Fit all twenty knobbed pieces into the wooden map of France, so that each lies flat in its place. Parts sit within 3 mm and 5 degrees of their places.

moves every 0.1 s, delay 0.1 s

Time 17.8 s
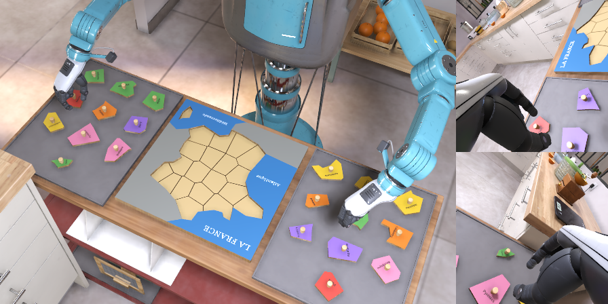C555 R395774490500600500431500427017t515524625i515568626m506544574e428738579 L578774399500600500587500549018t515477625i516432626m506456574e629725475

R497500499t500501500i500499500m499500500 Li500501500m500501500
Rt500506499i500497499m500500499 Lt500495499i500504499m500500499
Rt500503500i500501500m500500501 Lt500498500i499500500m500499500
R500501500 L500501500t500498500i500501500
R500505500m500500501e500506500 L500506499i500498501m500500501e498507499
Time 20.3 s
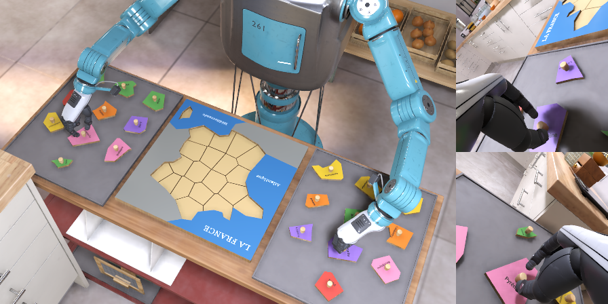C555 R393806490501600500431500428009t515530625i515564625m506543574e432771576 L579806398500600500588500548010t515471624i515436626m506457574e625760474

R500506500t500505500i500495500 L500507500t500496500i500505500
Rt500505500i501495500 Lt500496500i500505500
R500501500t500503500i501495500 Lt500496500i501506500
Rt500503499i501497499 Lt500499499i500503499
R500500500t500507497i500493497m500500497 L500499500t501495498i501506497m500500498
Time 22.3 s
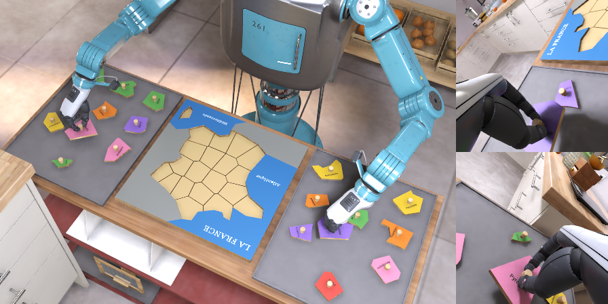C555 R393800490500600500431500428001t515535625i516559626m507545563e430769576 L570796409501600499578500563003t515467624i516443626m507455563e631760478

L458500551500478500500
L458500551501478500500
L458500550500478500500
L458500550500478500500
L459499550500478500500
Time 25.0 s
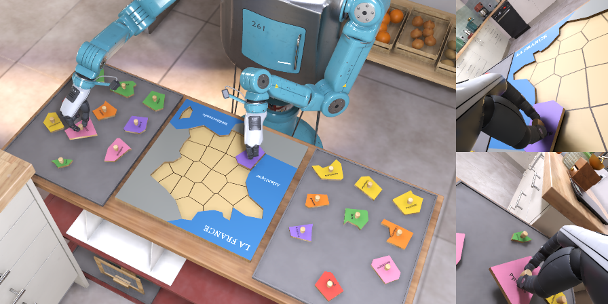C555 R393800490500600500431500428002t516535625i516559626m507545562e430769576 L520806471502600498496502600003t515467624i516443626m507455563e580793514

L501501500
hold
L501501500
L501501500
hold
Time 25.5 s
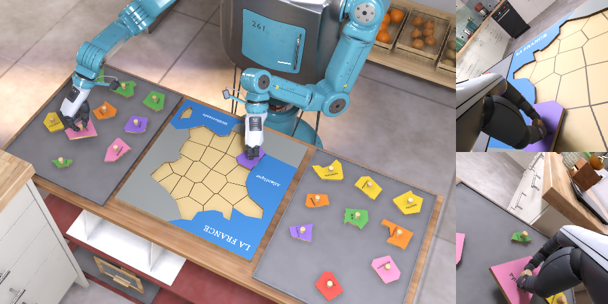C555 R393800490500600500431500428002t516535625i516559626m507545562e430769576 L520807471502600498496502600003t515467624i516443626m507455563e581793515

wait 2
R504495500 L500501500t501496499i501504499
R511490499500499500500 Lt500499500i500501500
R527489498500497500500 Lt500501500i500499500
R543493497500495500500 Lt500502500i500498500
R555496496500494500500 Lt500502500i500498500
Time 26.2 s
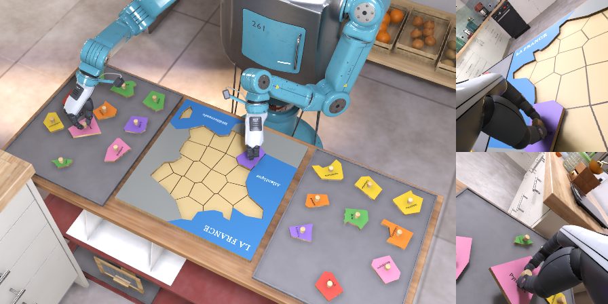C555 R397797490500600500432500427002t516535625i516559626m507545562e431769576 L520807471502600498496502600004t515467624i516442626m507455563e581793515

R561499496500493500500 L500499500t500499500i500501500
R563500496500493500500 L501494499t500504500i499496500m500500501
R563500496500493499500 L503487497500498500500t500506500i499492500m500500502
R563500495500493499500 L511478491500494500500m500501507e490498501
R563500496500492500500 L521475483500489500500t501502500m500501504e483498513
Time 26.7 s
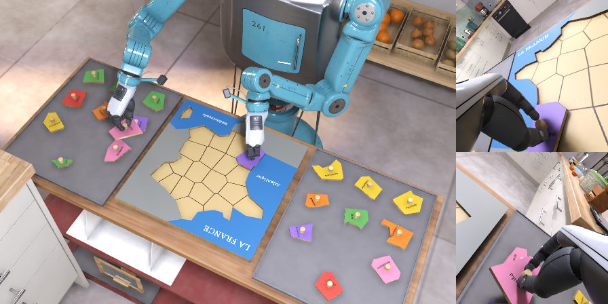C555 R431795488500600499442499419002t516535625i516559626m507545562e438776575 L521804471502600498495502600010t515471624i515437626m507455564e580793514

R562500496500492500500 L533483474500482501500m500501507e485499515
R562500496500493500500 L542493467500477500500m500500505e493499507
R563500495500493500500 L547499464500475500500m500500505e497499497
R563500495500493500500 L547500463500475500500e498498491
R563500496500493500500 L547501463500475500500t499500500e498497486
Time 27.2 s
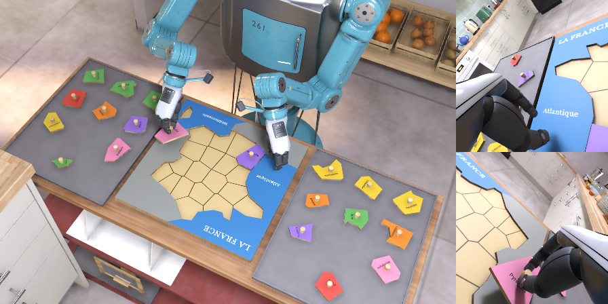C555 R464795486499600499453498412002t516535625i516559626m507545562e449783566 L539797457501600499462501593014t516474624i515432626m507456573e574792517

R563500496500493499500t500508497i502491497 L546500464500475500500e499495483
R563500496500492499500 L543501467500477500500
R561501496500493500500 L537502471500480500500
R554509496500494500500 L526503479499486499500
R545516497500495500500e522503493 L515504487499492499500
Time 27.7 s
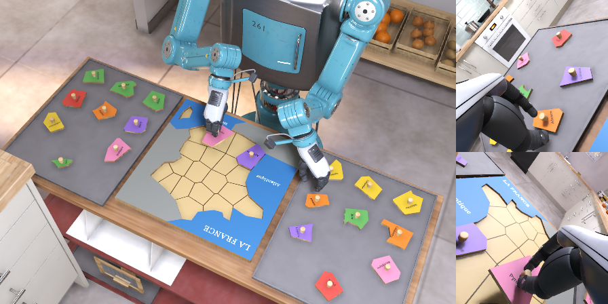C555 R498796484499600498465498406002t516535624i516558626m507545562e466786554 L561798439500600501427499569014t515474624i515432626m507456574e574789508

R528519499500496499500 L507503495
R512516499 L502501499500499500500
R503510500
hold
hold
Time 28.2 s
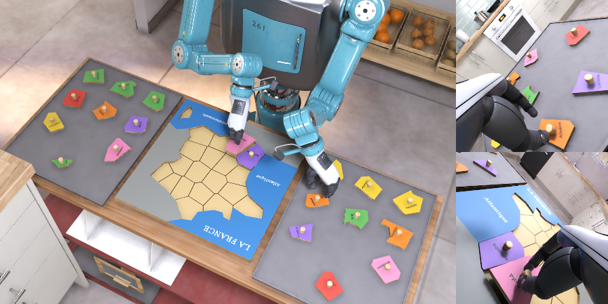C555 R511803483500600498470499405002t516535624i517558626m507545562e472788554 L565799436500600501423500563014t515474624i515432626m507456574e575789506

hold
R500500500499503501500 L500509499e509503500
R500500500498505502500 L500519499499500500500t500497500i500505499e516505500
R500501500499504502500 L500521499t500495500i500507499e517505501
R500503500 L500517500e511503502
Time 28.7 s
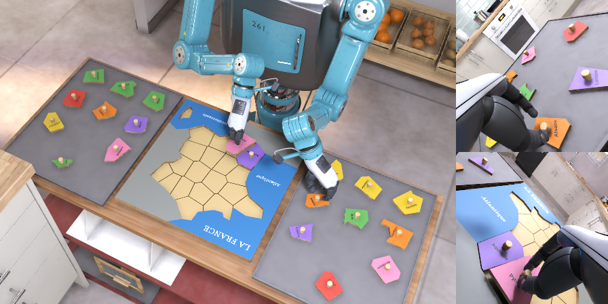C555 R511804483498600497466496406002t516535624i517558626m507545562e473788554 L565804436501600500422500563012t515472624i515435626m507456574e578790506

R500505500 L500511500t500496500i500505500
R500506500 L500506500t500496500i500504500
R500505500 Lt500496500i500504500
R500503500 Lt500496500i500505500
R501502500 Lt500498499i500503499
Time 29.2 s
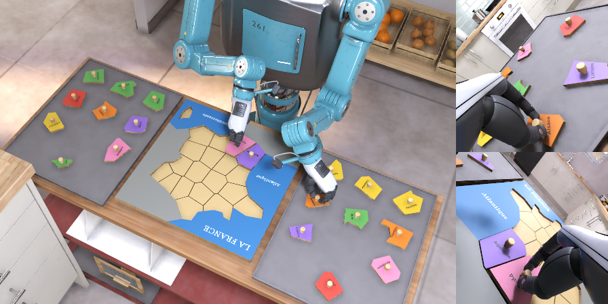C555 R511806483498600497465497406002t516535624i517558626m507545562e473789555 L565808435500600500423500563003t515467625i516441626m507456574e581791507

R503501500 L500499500t501494498i501506498m500500498
R503501500 L500496500t501493497i501507497m500500497
L500490500t501491498i501508498m500500497
R500501500 L500481500m500500497
R500501500 L500476500m500500497e484495495
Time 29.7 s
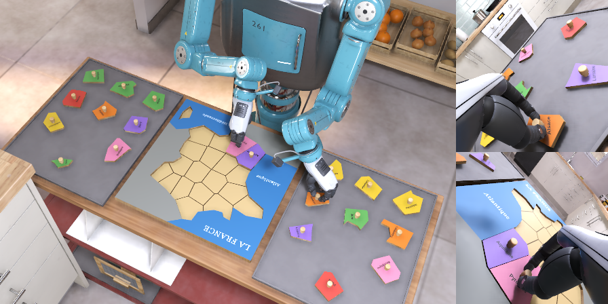C555 R512807483498600497465496406002t516535624i517558626m507545562e474789555 L565805436500600500423500563002t515466624i516442626m507456571e581791507

R500501500 L500483500m500500497e484496499
hold
Lm500500497
hold
hold
Rt501506499i500494498 Lm500500497
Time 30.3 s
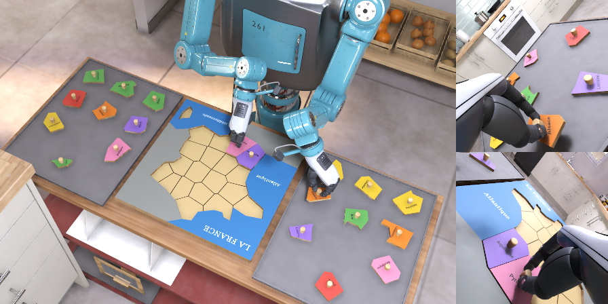C555 R512807483498600497465496406002t516535624i517558626m507545562e474789555 L565799435500600500423500563002t515466624i516442626m507456566e576789506

Rt500502499i500498499
Rt500499500i500501500
Rt500499500
Rt500498500i500502500
Rt500498500i500502500
Rt500497500i500503500
Rt500498500m500500502
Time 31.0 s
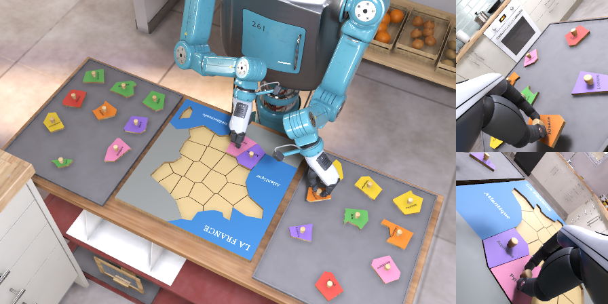C555 R512807483498600497465497406006t515532624i516561626m507545562e474789555 L565799435500600500423500563002t515466624i516442626m507456563e576789506

Rt500499500i499501500m500497504
Rm500500505
Rm500498506 L499499500
Rm500500507 L495494501500503500500
R500499500t500498500i500502500 L488490503500508500500
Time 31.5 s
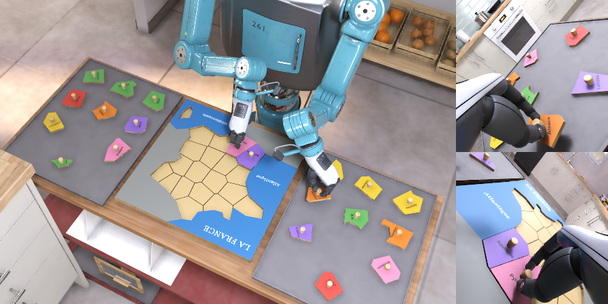C555 R512807483498600497465497406008t515531624i515563626m507544568e474789555 L565799435500600500422500563002t515466624i516442626m507456563e576789506

R499493501500499500500t500496500i500504500m500501504 L471490506500519501500e498499500
R494485502500497500500t500496500 L454492509500530501500e506499496
R479479506500488500500 L442496511500537501500e511499491
R463477510500478500500 L437499513500540501500e505499493
R449485515500470501500 L435500514500542501500e497498497
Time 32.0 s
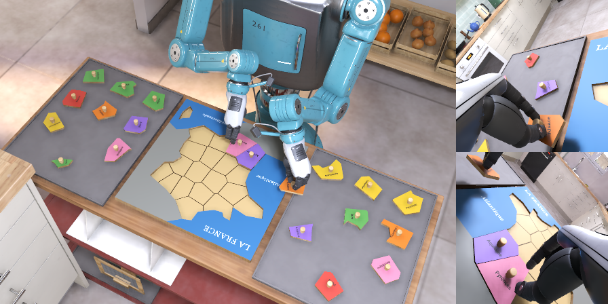C555 R506800484498600497477496403014t515527624i515567626m507544574e469788555 L544795440500600500460500592002t515466624i516442626m507456563e578789504

R441495518501465501500 L434500514500543501500e492496497
R437500520501462501500 L434500513500543502500e493494491
R436500520501461500500 L434500513499543502500e500488476
R436500520501462500500 L434500513499543502500e505480462
R435499519501463500500 L435500513500542502500e503472456
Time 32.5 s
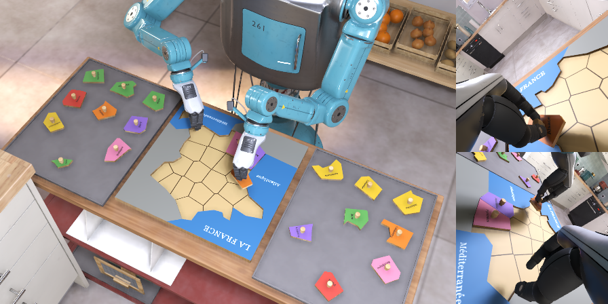C555 R474798494498600497542498409014t515527624i515567626m507544574e434773575 L509795447499600499536501593002t515466624i516442626m507456563e576785498

R434499518501463500500e475466519 L436500514500542502500e494467460
R434499518501462499500e486477506 L436500513500542502500e481469473
R435500518501462500500 L435500512500543502500
R437500518501462500500 L436500513500542503500e460465490
R442501517502465500500 L445505512499535503500e464463492
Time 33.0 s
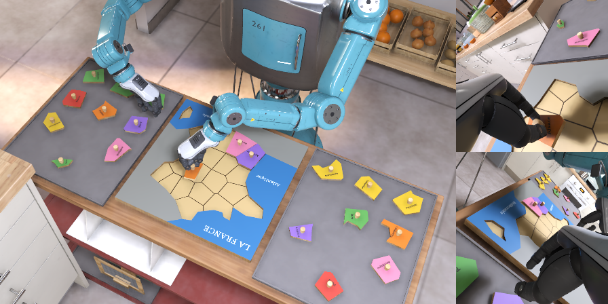C555 R444797503499600497587499450014t515527624i515567626m507544574e421757584 L478796453498600500588502548002t515466624i516442626m507456563e567769481

R448501516502468501500 L456511509499528503500e465464497
R450501515502469501500 L467514505500521502500e468469503
R449502515502469501500e498480466 L480515502500513502500e478480505
R455503514502472501500e498476469 L492513500e489492504
R468503511502480501500e499480477 L498507500e497498502
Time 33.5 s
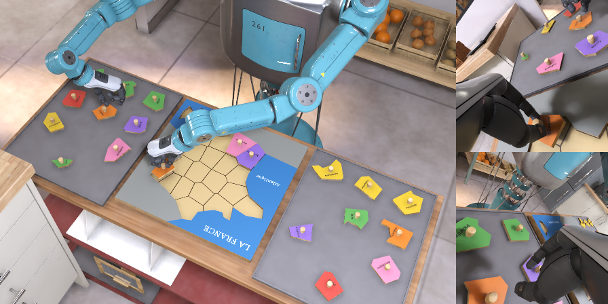C555 R413798512501600498599499513014t515527624i515567626m507544574e420750569 L457802457496600501600504502002t515466624i516442626m507456563e550752481

R482503507502489501500e500488485
R492503503
R497501500500499501500
hold
R500500500
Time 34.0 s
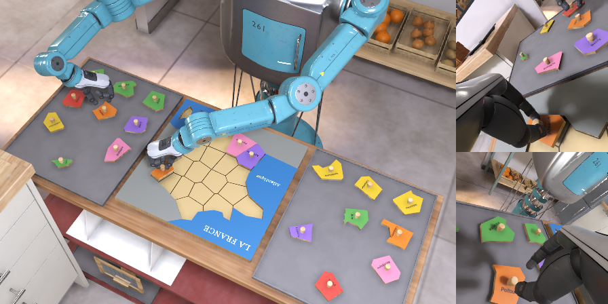C555 R406799515501600500596499528014t515527624i515567626m507544574e419744563 L456803457495600501600505502002t515466624i516442626m507456563e549752481

R500505500501500501500 L500501500500501500500
R500514501
R500520501t500506500i500494500 L500503500499501500500
R501520501 L500505500e500497499
R500515500i500494500 L500506500e500496498
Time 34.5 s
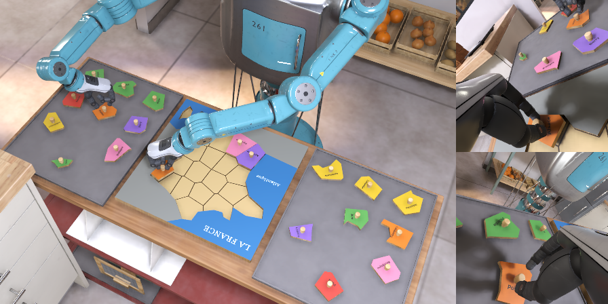C555 R406805515500600500596500528010t515529624i515564626m507544574e420746562 L456804458495600500600505500002t515466624i516442626m507456563e549752481

R500509500t500505500i501493500 L500504499e500497499
Rt500504500i501494500 L500503501e499499499
R500501500t500504500i501493500 L498501501t500493498i501509497m500499499e497497500
Rt500503499i500495498 L497501501e496496501
Rt500507497i501492496m500500497 Le497496501
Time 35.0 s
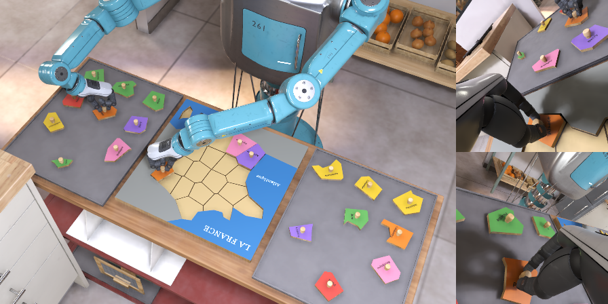C555 R406808515500600500596500528003t515533625i516558627m507544574e421747561 L456806458495600500600505500002t515466624i516442626m507455563e549750481

R500499500t501508497i502492496 L499501501
R500494500t501510497i502491497m500500497
R500486500m500500497 L500502501
R500477500m500500497 Le499497498
R500478500
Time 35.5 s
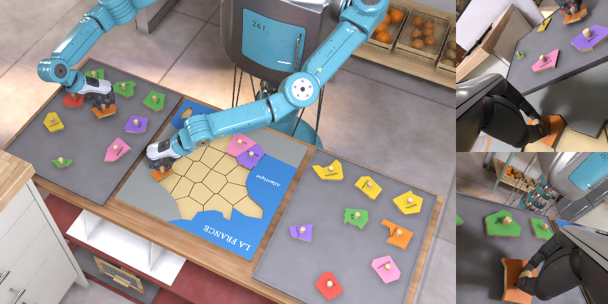C555 R406804515500600500596500528002t515534624i517557626m507544570e421746561 L455806458495600500600505500002t515466624i516443626m507455562e548750481

R500487500i501490497m500500497
hold
Rt501509498m500500497
hold
Rm500500497 Lt501496499i501505498
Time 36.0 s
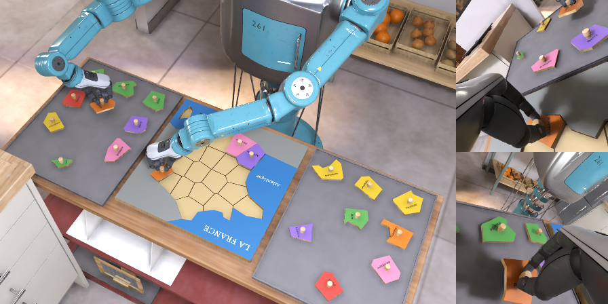C555 R406799515500600500596500528002t515534624i516557626m507544566e420744563 L456806458495600500600505500002t515466624i516443626m507455562e548749481

Lt500499500i500501500
Lt500501500i500499500
Ri501491497m500501499 Lt500502500i500498500
Lt500502500i500498500
Lt500503500i499497500
Li499496500m500500501
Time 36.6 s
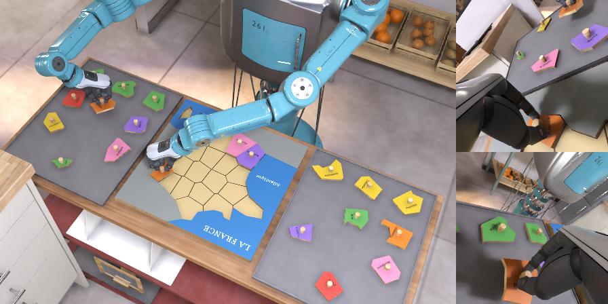C555 R406799515500600500596500528002t515534625i516557626m507545563e420744563 L456806458495600500600505500006t515469625i516440626m507455562e548749481

Lt500501500m500501505
Li500499500m500501504
Lt500499500m499501507
R502498499500501500500 L500496500t501503500i500497500
R506493496500504500500 L502490499i500496500m500500503e505495492
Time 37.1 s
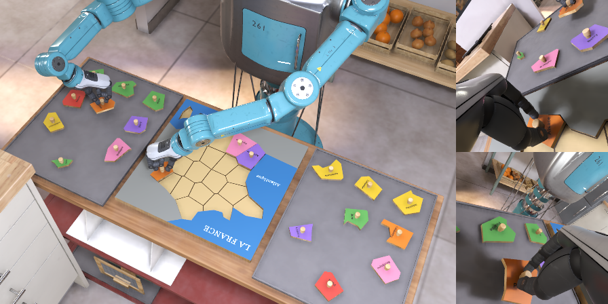C555 R406799515500600500596500528002t515534625i516557626m507545563e420744563 L456806458495600500600505500009t515470625i515437626m507456567e548749481

R515491491500512500500 L511483498m500500502
R529492483500523501500 L527478498501498500500t500502500m500500502
R542494475500533501500 L544480497501497499500m500500502
R551496471499539500500 L556489496500496499500m500500502
R555499469499542499500e498508525 L562498496501496499500m500500502
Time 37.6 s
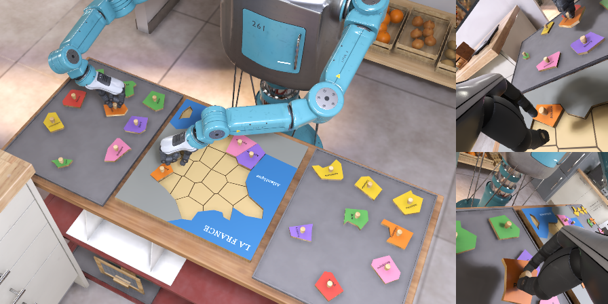C555 R420796506498600501599502489002t515534625i516557626m507545563e419747569 L469797457495600499600505504014t515474625i515433626m506457572e563748470

R556500469499544499500 L565501496501496499500
R556500469499544499500 L565500495501495499500
R555499469499542499500 L563500495501495499500e562498496
R554499469498541499500e509516490 L561501495501496499500
R553500470498540500500e515523479 L560501495501496499500
